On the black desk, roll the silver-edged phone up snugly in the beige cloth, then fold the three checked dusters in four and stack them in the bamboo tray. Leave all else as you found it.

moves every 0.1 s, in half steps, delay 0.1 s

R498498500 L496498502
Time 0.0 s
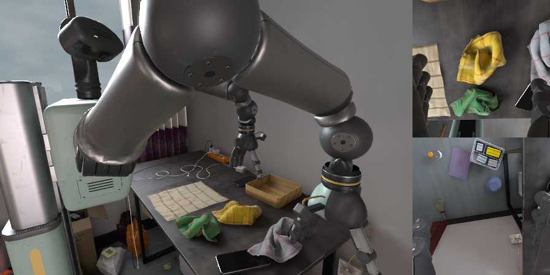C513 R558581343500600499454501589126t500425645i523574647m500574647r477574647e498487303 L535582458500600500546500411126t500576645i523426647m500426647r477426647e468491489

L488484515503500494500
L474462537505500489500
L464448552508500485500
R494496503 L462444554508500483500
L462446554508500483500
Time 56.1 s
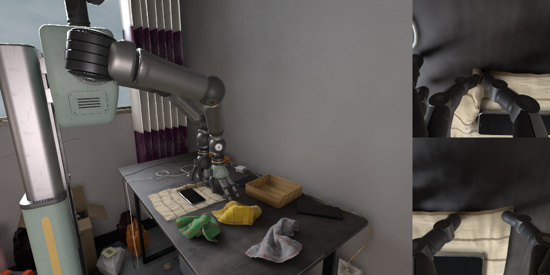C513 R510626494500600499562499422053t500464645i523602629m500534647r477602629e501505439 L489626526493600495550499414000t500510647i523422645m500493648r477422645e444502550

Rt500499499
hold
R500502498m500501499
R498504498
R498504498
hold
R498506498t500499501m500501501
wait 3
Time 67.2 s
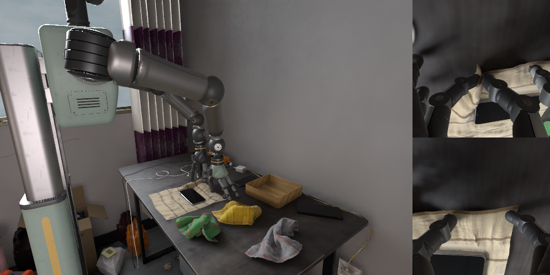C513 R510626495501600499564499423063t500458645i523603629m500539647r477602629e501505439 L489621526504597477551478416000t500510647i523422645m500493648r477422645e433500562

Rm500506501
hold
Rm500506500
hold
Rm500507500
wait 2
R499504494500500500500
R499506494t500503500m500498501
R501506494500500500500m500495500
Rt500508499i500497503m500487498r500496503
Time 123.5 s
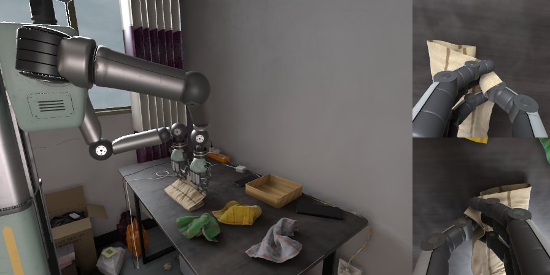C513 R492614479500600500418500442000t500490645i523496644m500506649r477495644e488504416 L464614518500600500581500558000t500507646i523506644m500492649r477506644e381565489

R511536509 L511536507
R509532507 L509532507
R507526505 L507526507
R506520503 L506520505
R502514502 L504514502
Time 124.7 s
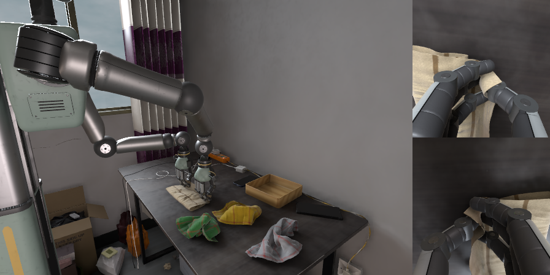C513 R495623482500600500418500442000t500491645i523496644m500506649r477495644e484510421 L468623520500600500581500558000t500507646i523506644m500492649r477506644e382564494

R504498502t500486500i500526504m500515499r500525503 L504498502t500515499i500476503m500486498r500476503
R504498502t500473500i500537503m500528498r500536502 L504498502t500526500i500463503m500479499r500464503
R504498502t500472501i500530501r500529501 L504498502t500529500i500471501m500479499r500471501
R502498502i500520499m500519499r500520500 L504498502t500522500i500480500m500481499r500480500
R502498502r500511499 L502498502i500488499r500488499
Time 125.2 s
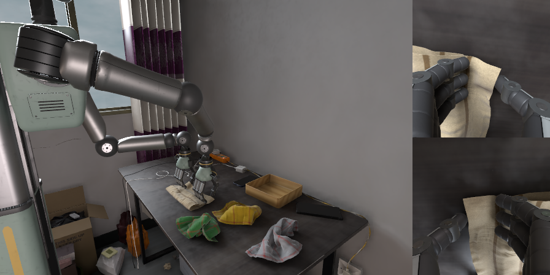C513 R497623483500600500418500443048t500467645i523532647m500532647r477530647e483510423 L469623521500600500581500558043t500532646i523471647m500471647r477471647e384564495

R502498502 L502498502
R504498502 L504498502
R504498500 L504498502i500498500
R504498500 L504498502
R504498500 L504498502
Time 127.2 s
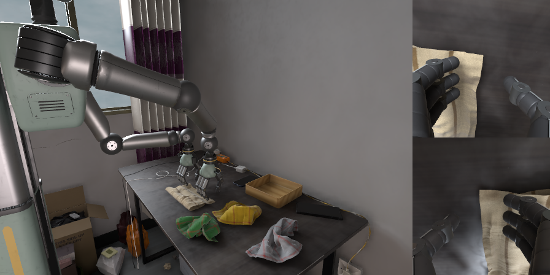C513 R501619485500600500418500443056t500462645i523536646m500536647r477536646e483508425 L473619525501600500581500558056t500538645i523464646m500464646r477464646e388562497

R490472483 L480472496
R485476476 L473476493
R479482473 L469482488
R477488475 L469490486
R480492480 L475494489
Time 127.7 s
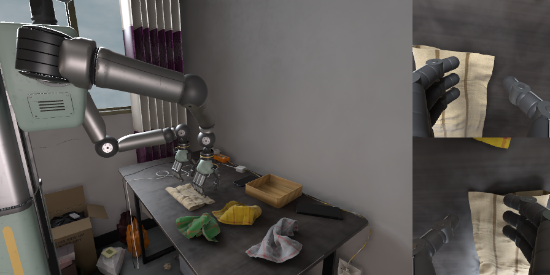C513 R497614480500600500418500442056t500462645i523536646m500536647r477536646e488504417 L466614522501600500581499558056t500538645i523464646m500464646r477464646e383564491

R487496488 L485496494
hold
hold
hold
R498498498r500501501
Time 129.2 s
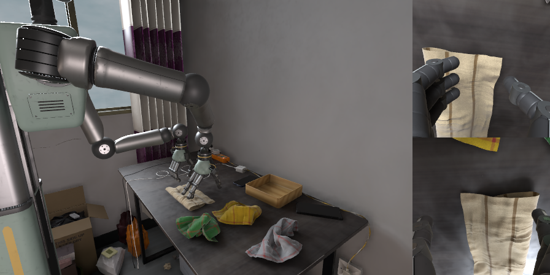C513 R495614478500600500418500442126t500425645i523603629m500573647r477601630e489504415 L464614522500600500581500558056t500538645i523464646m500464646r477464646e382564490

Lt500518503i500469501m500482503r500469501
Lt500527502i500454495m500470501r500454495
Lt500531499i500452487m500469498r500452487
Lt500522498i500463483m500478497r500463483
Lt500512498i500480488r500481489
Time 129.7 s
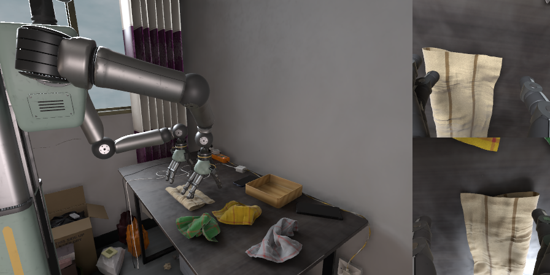C513 R495614478500600500418500442126t500424645i523603629m500573647r477603629e489504415 L464614522500600500581500558120t500568647i523409638m500430647r477409638e382564490

Lt500507498i500488491r500489492
Lr500494495
Rt500502500m500499500 Lt500502499m500502500
Rt500505500m500495500 Lt500497499m500505500
R498500500500500502500t500508500m500492500 L498500498500500502500t500492499m500508500
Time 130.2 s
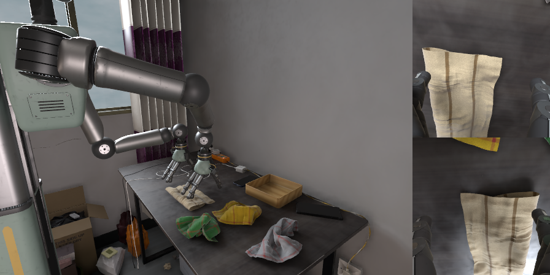C513 R495614478500600500418500442126t500427646i523603629m500572647r477603629e489504415 L464614522500600500581500558126t500573646i523398629m500429647r477398630e382564490

R496502500t500510499m500490499 L498502498t500490499m500510500
R494504497t500510499m500490499 L498502496t500490499m500511499
R492504497498498502500t500508499m500489499 L496504496498500502500t500491500m500511500
R492506499t500507500m500489500 L494506495t500493500m500511500
R492506499t500506500m500489501 L494508495t500494500m500511500
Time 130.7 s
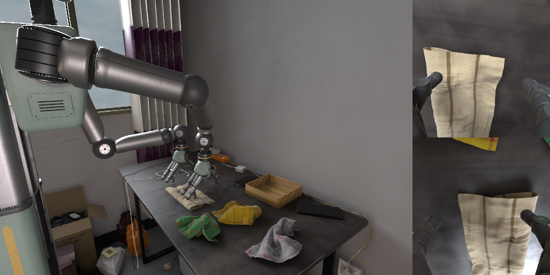C513 R494615478498600499419498442098t500440645i523603629m500555646r477603629e488505417 L464615521499600499581502558097t500560645i523398629m500445647r477398629e383564490

R492508499t500507500m500489501 L495508493500502502500t500494500m500511500
R490508499500500502500t500507499m500488500 L495508493t500493500m500511500
R490510499t500508500m500496500 L495508493t500492500m500505500
R490510497498500502500t500508500m500496500 L493510493498500502500t500491500m500505500
R490508497t500509500m500497500 L494510495t500491500
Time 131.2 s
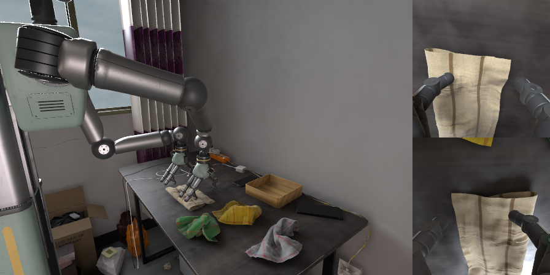C513 R492618478497600498419496442077t500449645i523603629m500543647r477603629e487507418 L463618519497600498582504558076t500551645i523398629m500457647r477398629e382565490

R492510499t500509500m500497500 L496510496t500495500m500501500
R494510499t500501500i500499501m500494499r500499501 L496510496t500499500i500501500m500507500
R496510500t500497500i500499500m500499500 L496508498t500502500i500500499m500501500
R496510498t500500499 L498508498t500499500i500499499
R498510498t500503499i500501499 L498510498t500496500
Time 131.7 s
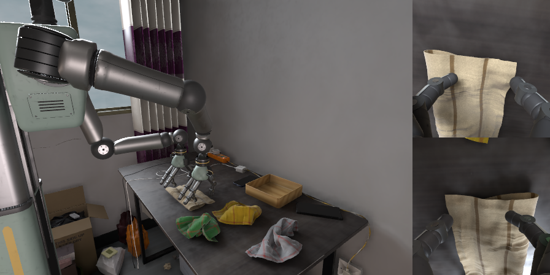C513 R491621478497600498419496442069t500453645i523600632m500539647r477602629e486509419 L462621519497600498582504558068t500547646i523398629m500461647r477398629e381565490

R500508500t500504500 L498510500t500496499
R498508500i500503497m500496499 L498508500t500496499
R498508498t500503500i500503497m500501500r500501499 L498506498i500502501m500505499
R498508498t500502500i500503497 L498506498i500501500m500499500
R498506498i500503498 L498506500
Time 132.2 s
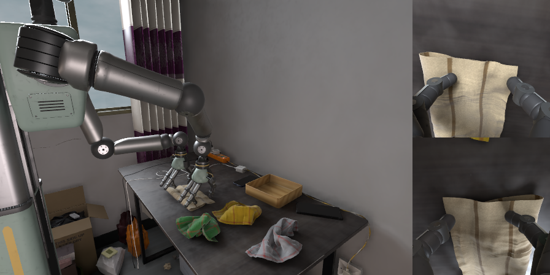C513 R491624478497600498419496442065t500457645i523599632m500539647r477602629e485511419 L462624519497600498582504558062t500543645i523399630m500462646r477398629e380565491

R498504498m500501500 L500506500i500499499
R498502500i500503497 L500504498i500500501
R498502500 Li500499500
Ri500501499 L498500500
hold
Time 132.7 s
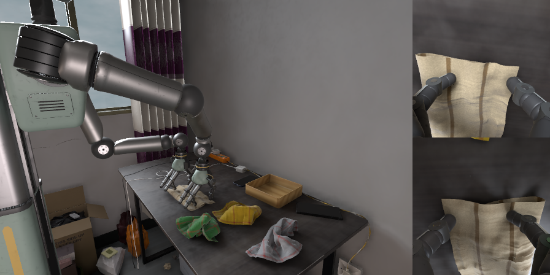C513 R491625478497600498419496442065t500458645i523603629m500540647r477603629e484511420 L462625519497600498582504558065t500542645i523397629m500460647r477398629e380565492

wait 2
R498500500 L498500500
R498504500 L498502500
R498506498 L498504498
R498506498 L498506498
L498508498
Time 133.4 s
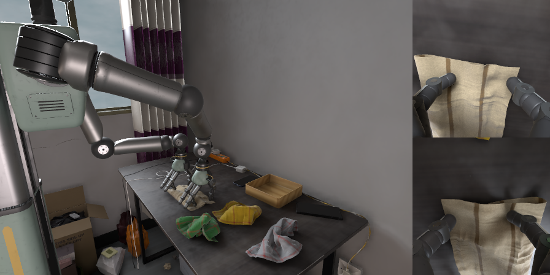C513 R491626478497600498419496442065t500458645i523603629m500541646r477603629e484512420 L462626519497600498582504558065t500542644i523398630m500460647r477398629e380565493

R498506498 L498508498500500502500t500500501
hold
hold
hold
L496506498
hold
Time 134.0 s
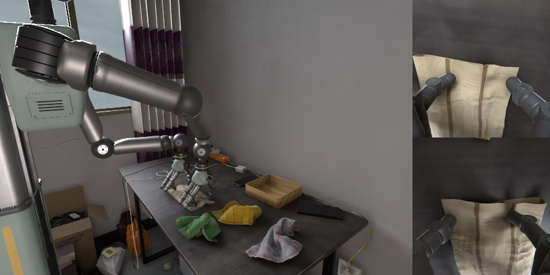C513 R491626478498600498419497442065t500458645i523603629m500541646r477603629e484512420 L462626519498600499582503558065t500542645i523398630m500459647r477398629e380565493

Rt500499501 Lm500501500
R496506498 Lt500501501
hold
R496506498500500502500 L498508498500500500500
hold
L496506498
R496506498t500501500m500499500 Lt500500499
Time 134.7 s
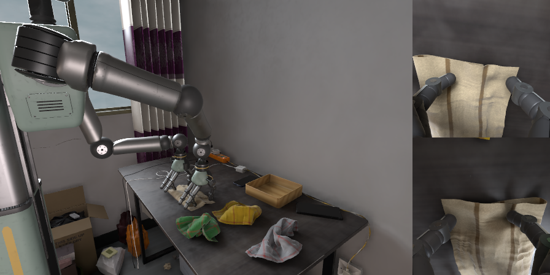C513 R491626478498600499419497442065t500458645i523603629m500541646r477603629e484512419 L462626519498600499582502558064t500542645i523398630m500460646r477398629e379565493

R494506495t500507499i500498502m500489499r500497502 L494506497t500493499i500501501m500511499r500501501
R493506493t500515498i500494505m500477496r500494505 L493506495t500485497i500504503m500522496r500504503
R491504493t500524495m500467491r500494505 L493506495t500476495i500507505m500534491r500507506
R491504493t500525495i500494505m500469491r500494505 L491506493t500475495i500507505m500531491r500507505
R493504493t500519496i500494505m500483495r500494505 Li500506505m500517496r500506505
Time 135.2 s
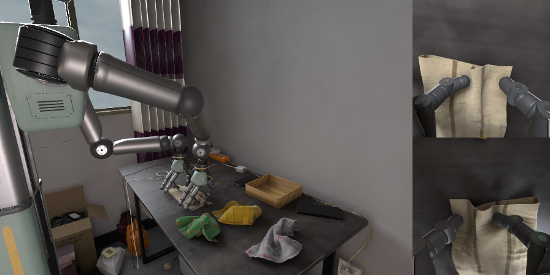C513 R490626478497600499419497442018t500476642i523597634m500511640r477597634e484512419 L461626518498600499582502558017t500524642i523404635m500489640r477403634e378566493

R493502493500500500500t500509499i500496503m500495500r500496503 L493502495t500491499i500503502m500505500r500503502
R493500493t500497502i500501499m500510505r500502499 L493502495t500503502i500498499m500490505r500498498
R493498493t500491504i500507494m500517507r500507494 L493500495t500509504i500493494m500483507r500495496
R494500495t500488504i500509493m500521507r500509493 L493500493t500513504i500491492m500479506r500489491
R494502495t500491503m500512504r500505496 L494502495t500510504i500495496m500487504r500490492
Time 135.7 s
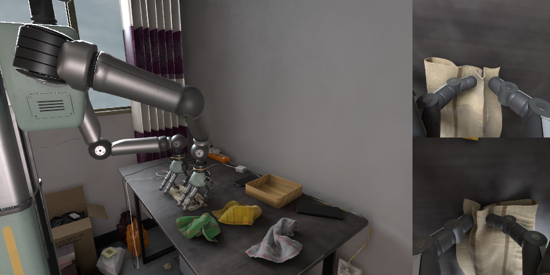C513 R489626476498600499419497442021t500479643i523599632m500518644r477598633e485512417 L460626517498600499582502558020t500521642i523402633m500482644r477403634e377566492

R494504495t500491503m500509503 L494504495t500509503i500497498m500489503r500496496
Rt500492503m500508503 L494508497t500508503i500496496m500491503r500498498
Rt500492503 L496508498t500508503
R498508498m500508502r500501499 Lt500508503i500496497m500492503
Rt500492502m500508502 Lt500508502m500492502
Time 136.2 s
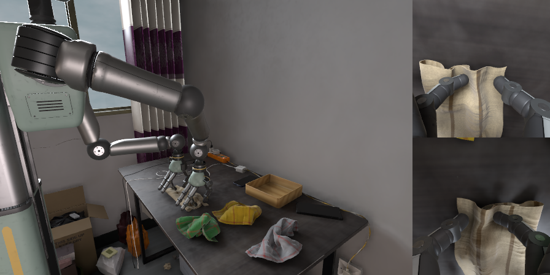C513 R488626476498600499419497442031t500475645i523603629m500523646r477602630e485512417 L459626517498600499582502558032t500526645i523401632m500475646r477398629e377566491

Rm500508502 Lt500508502
Rt500492502 Li500499499m500493502
hold
R498508498t500500501m500499501 L496504500t500511501m500491501
Rt500506499i500499501m500490498r500498502 L496496500t500516501m500486501
R496508496t500515495i500496503m500478492r500495505 L494488497t500519500m500483500
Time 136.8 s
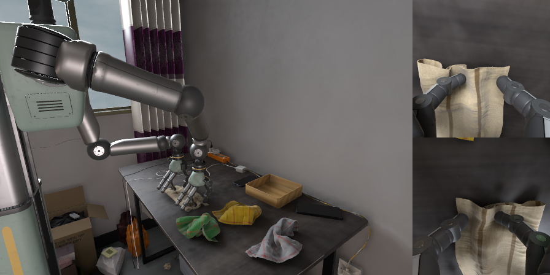C513 R488626476498600499419497442031t500475645i523602629m500523646r477603629e485512417 L459625517498600499582503558048t500534646i523398629m500468647r477397629e377566491

Rt500522492i500493506m500469486r500494505 L493478495t500510499m500485499
R493506493t500521492m500475488r500494505 L487478492t500501499m500496499
Rt500516495i500494505m500484494r500494505 L477486489500500498500t500495499m500504499
R494500495i500494505r500494505 L473494489m500507500
R494500495t500514495i500494505m500485494r500493505 L475500489m500506500
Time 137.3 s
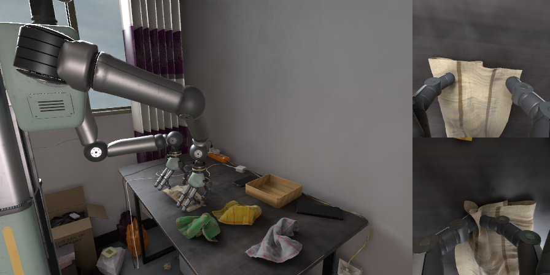C513 R488626475498600499419497442000t500487642i523593637m500504641r477593637e485512416 L455622515499600499582502558060t500539645i523398629m500462647r477397629e373567486

R494500495t500515494m500484493 L481504492t500498500
Rt500516493i500497502m500483492 L489510495
R496500496t500517493r500497502 L494514497
R494500495m500482491r500497502 L498516498
Ri500501499 L498514498
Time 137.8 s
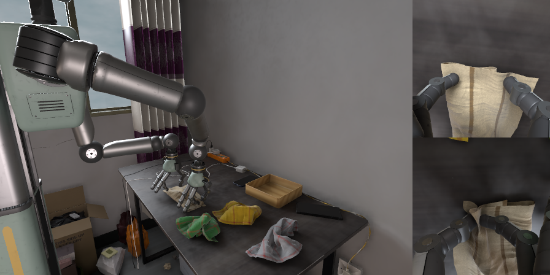C513 R487626475497600499419497442000t500487643i523587641m500504641r477588641e486512416 L453625514498600499582502558057t500538645i523398629m500464647r477397629e370567486

Rt500518492 L498512500
Rm500481490 L498508500
hold
hold
hold
R498502500498500502500t500513494m500487494r500504497 L498506500498500504500
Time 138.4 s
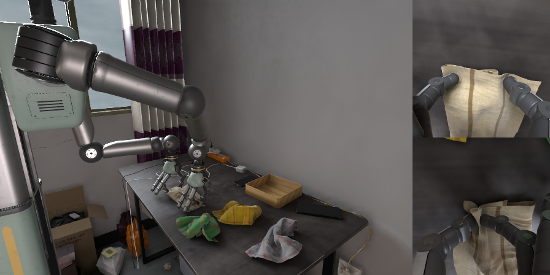C513 R487626475497600499419497442000t500488644i523584643m500505642r477587642e486512416 L453626514499600499582502558056t500537645i523398629m500463646r477397629e370567487

R498500500t500503499i500511492m500500501r500508495 L498504500497500506500
R500500500498500502500t500494501i500517487m500511504r500514489 L500504500
R502502502m500511505r500513490 L500502500
R504502502t500490501m500516504 L500502500498500502500
R504500502t500492502i500507494m500511503
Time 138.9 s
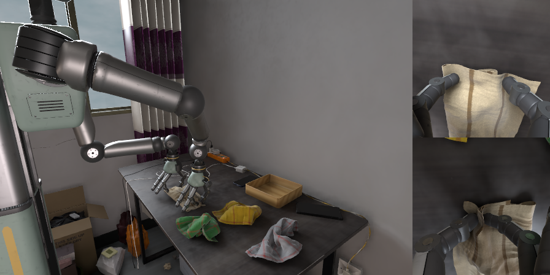C513 R487626475496600497419495442008t500486643i523595636m500512645r477600632e485512417 L453626514497600498582504558055t500537645i523398629m500464647r477397629e372567487

R504502502t500489502i500506495m500514502 L502504500t500502501
R504502502i500506495m500511502 L502502502
R504502504t500488502i500506495m500513502 L502502502t500503501
R506504505 Lt500504501
R506504503t500486501m500511500 L502502500
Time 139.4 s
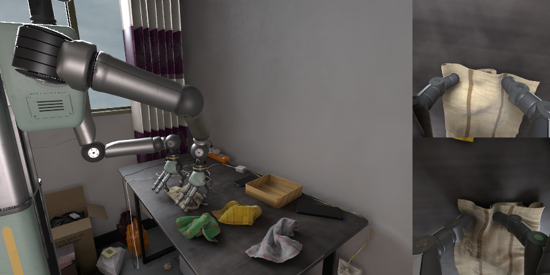C513 R488626476496600497419495442030t500477644i523601630m500525647r477602629e484512418 L454625514497600497582504558054t500536645i523398629m500464647r477397629e372567487

R506502503 L502502502t500505501
R506502503t500485501m500510500 L502504502
R506502503t500487501m500507500 L502502502t500505500
R506504503t500485500m500503500 L502502500
R506502503t500485500m500500499 L502502500
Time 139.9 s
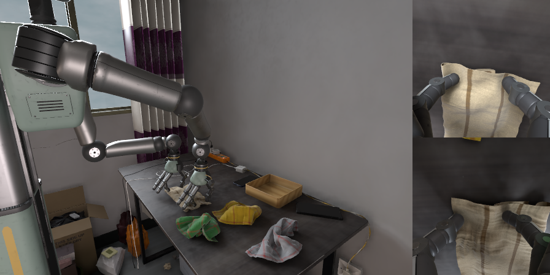C513 R490626477497600497419496442053t500466645i523602629m500536647r477602629e484512419 L454625515497600497582504558056t500538645i523398629m500464647r477397629e373567488

R506502503t500486500m500499500 L502502500
R506502505t500486500m500501500 L502502502
R506502505m500502500 L502502502
R506502505m500504500 L502502502
R506502503m500504500
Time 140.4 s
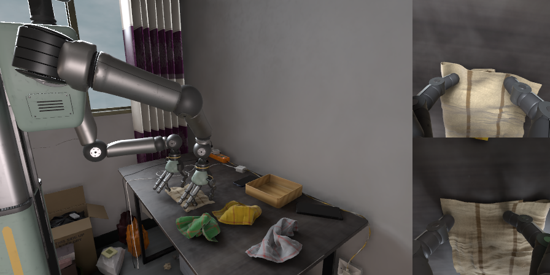C513 R491626478497600497419496442065t500454645i523602629m500536647r477602629e483512421 L455625515497600497582504558057t500539645i523398629m500464647r477397629e374567488

R504502502t500501500m500495499 L502504502
R504502502t500509500i500498502m500487498r500498502 Lt500502501
Rt500516499i500495504m500477495r500495504
Rt500519498i500492507m500476494r500492506
Rt500514499m500487498r500493505
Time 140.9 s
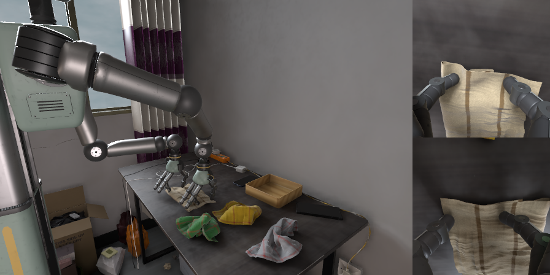C513 R492626479497600498419496442045t500460644i523599632m500522644r477599632e483512421 L456625516497600497582504558056t500537645i523398629m500464647r477397629e374567488

Rt500510500i500494505m500496501r500494505
Ri500494505m500501503r500493504
Rm500502502r500493504
Ri500498501r500496502
R498496498t500499501i500502498m500505502r500502499 L498498498
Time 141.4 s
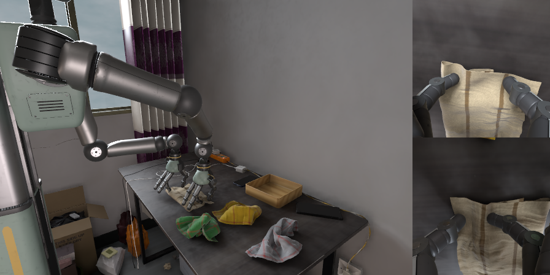C513 R492626479497600497419496442026t500471644i523591639m500515644r477588640e483512421 L455625516497600498582504558056t500537645i523398629m500464647r477397629e374567488

R498488498t500489501i500507494m500518503r500509495 L498492500
R500476500t500481501i500511492m500529502r500513491 L500480500t500503500
R498468500t500489501i500510492m500518501r500511491 L500470498t500501499m500499500
R496464498t500505500m500500499 L498462500t500503499m500495500
R494462497t500506500m500496500 L494458501t500504499m500493500
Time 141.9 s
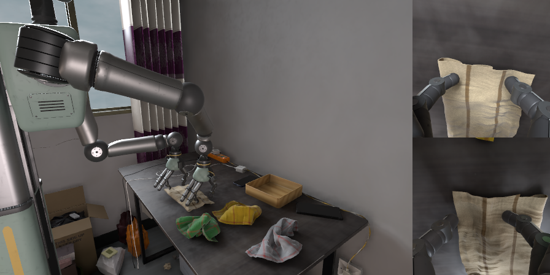C513 R492621479496600497419495442062t500459645i523600631m500538647r477600631e485509419 L456621516496600497581505558059t500540645i523398629m500464647r477397629e376566485

R490462499502500498500t500502500m500499500r500504496 L489458505502500498500t500504500
R482464500t500495499m500507500r500504496 L483460512
R474470501502500498500t500491500m500510500 L476464517502500498500
R470474501t500488500m500512500 L471470521e484502496
R466480500500500498500t500487500m500512500 L467476522502500498500
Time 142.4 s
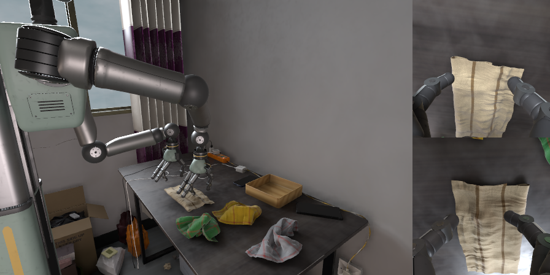C513 R488612479498600499418498442064t500459645i523602629m500541647r477598633e488504416 L451610519498600498582503558069t500544645i523398629m500457647r477397629e374566481

R466484502t500487500m500512500r500504496 L467478524
R468488502502500498500t500487500m500512500 L469482525e484504502
R472492501t500487500m500512500 L473486521500500498500e483504506
R476496499t500488500m500510500 L478490516502500498500e488502503
R480498500r500504496 L483494510
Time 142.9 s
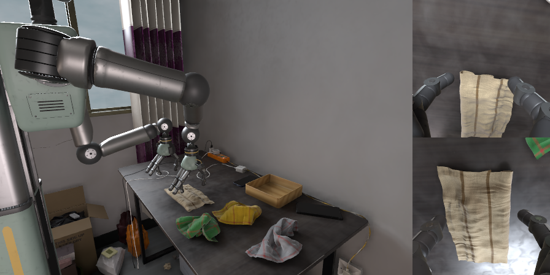C513 R479609480499600500418499442103t500439646i523602629m500560647r477598633e489504415 L443605525500600499582501558069t500544645i523398629m500457647r477397629e370567480

R488498499 L489496507
Rt500499499
hold
Rr500504496
hold
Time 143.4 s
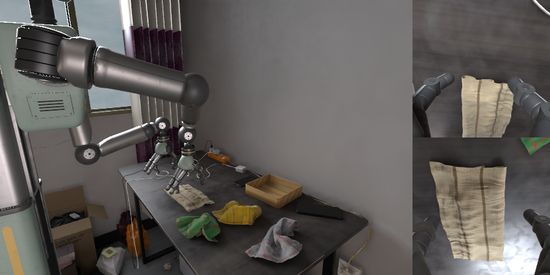C513 R478609480499600500418499442109t500436645i523602629m500563647r477598633e489504415 L442605526499600500582501558069t500544645i523398629m500457647r477397629e369567480

Rt500498500i500498501m500501499r500502498
Rt500495501i500491508m500504500r500495504
Rt500491501i500481513m500508500r500489508
Rt500493501i500475515m500510500r500483510
Rt500493500r500486508
Ri500488506r500492504
Ri500495502
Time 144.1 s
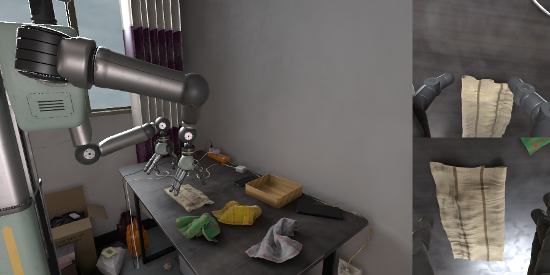C513 R478609480499600500418499442126t500426646i523577645m500574647r477577647e489504415 L442605526499600500582501558069t500544645i523398629m500457647r477397629e369567480

R498498500
Rt500501500i500498500m500499500r500500498
R496498502t500504500i500496500m500496500r500496498
R493500505t500508500i500493500m500493500r500493498
R491500509t500510499i500490500m500490500r500492498
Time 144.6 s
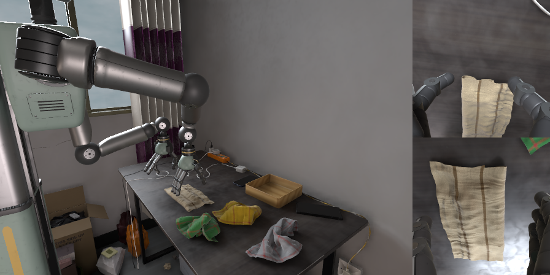C513 R478609480499600500418499442126t500427646i523571647m500571647r477570648e488504416 L442605526499600500582501558069t500544645i523398629m500457647r477397629e369567480

R487502511t500510499i500490500m500490500r500492499
R482504514t500509499i500490499m500490499r500490499
R480504518500500498500t500507500i500496500m500496500r500496500
R482506520t500505500i500496500m500496500r500496500
R480508520t500499500
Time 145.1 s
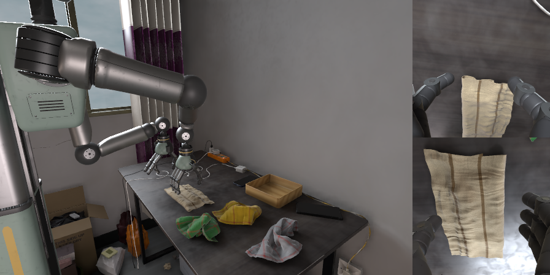C513 R474610484500600500418500442100t500440645i523558647m500558647r477558647e485506421 L442605526499600500582501558069t500544645i523398629m500457647r477397629e369567480

R482510516t500495500i500499500m500500499r500500499
R482512516t500499500i500499500m500499500r500499500
R484516514t500502500
R485520512500498498500t500511501i500495501m500495501r500495501
R489522509t500503499i500499500m500499500r500499500
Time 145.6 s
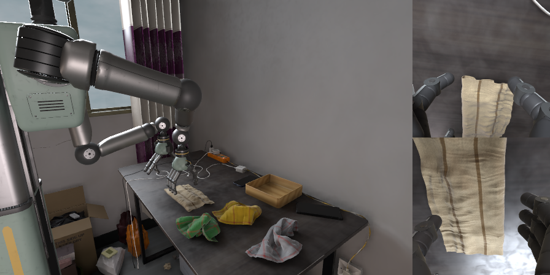C513 R469614489500600500419500442099t500440645i523556647m500556647r477557647e481509426 L442605526499600500582501558069t500544645i523398629m500457647r477397629e369567480

R493524505t500504500i500498500m500498500r500498500
R496526504t500498499i500502499m500502499r500501499
R496526502m500502500r500501500
R498524500
R498522500i500501500
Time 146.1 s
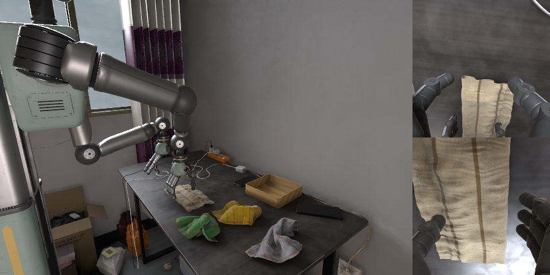C513 R468621491501600500419500441095t500443645i523556646m500556647r477555646e478513429 L442605526499600500582501558069t500544645i523398629m500457647r477397629e369567480

R498516500
R498512498
R498506498
hold
hold
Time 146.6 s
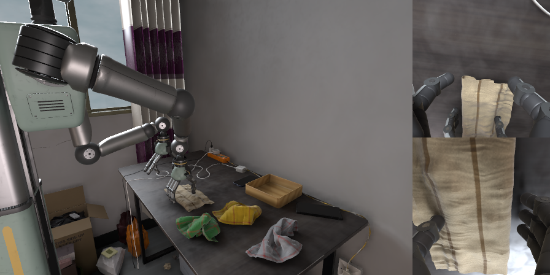C513 R468625491501600500419500441096t500442645i523556646m500557647r477556647e477515429 L442605526499600500582501558069t500544645i523398629m500457647r477397629e369567480

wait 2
R498502498
R500504498
R498504500
R498504500
R498504498
